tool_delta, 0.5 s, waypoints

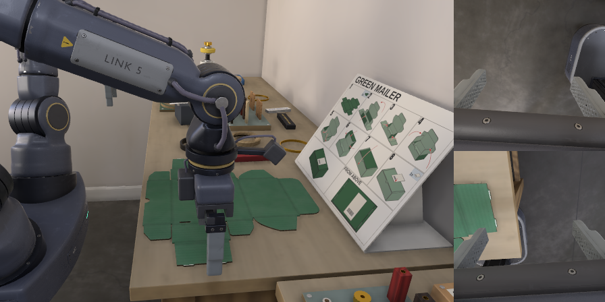R -13 337 461, 0 100 0, 16 0 -99, 110. L -392 348 1278, 0 100 0, 16 0 -99, 110. Base. Camera 445, 2 39 92, 100 -4 0

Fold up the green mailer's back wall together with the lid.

R500500512500500500500 L500500512500500500500 B500500500
